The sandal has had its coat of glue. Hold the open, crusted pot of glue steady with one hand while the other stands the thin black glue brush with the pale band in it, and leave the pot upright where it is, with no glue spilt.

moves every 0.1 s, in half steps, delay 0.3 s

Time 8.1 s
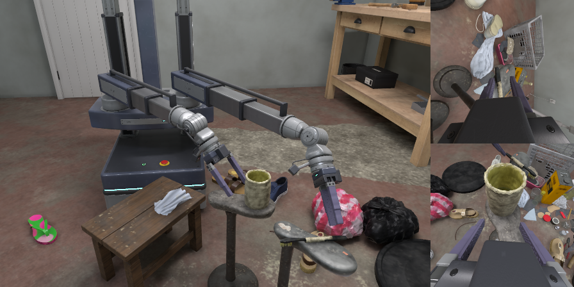C526 R517640457555573460441500419080e466594501 L579638411513569429506428431034e557594476

R533502480 L508520490514500503500
R539504478503498503500 L508522490517500504500
R542502475 L505524487520500504500
R541500474 L503524486520502504500
R537496475 L502520487518502502500
R531496477 L503516492515500502500
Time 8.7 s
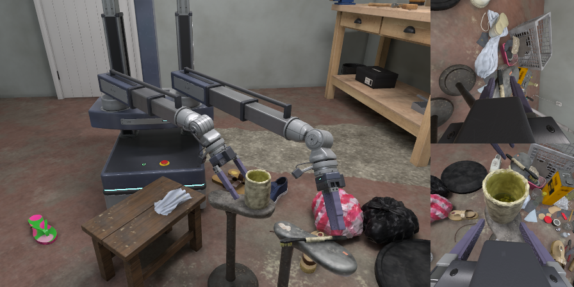C526 R524641453554575462442500419080e475594494 L581642409511577437507436424034e560594469

R522496483 L500510494511500501500
R516496488 L500506497508500500500
R510496493 L497502497
R504496496 L499500499503500500500
R501496499
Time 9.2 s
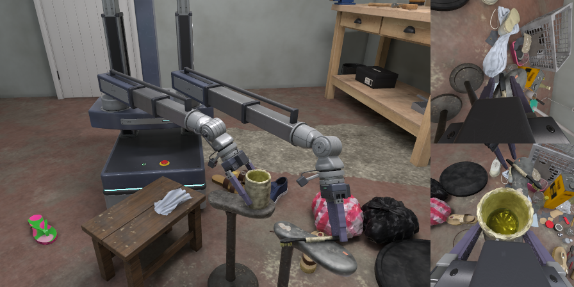C526 R532642447554575462442500419080e482594489 L582647407509584447508447416034e562594460

hold
R500496500500500500490 L500496500500500500466
hold
hold
hold
hold
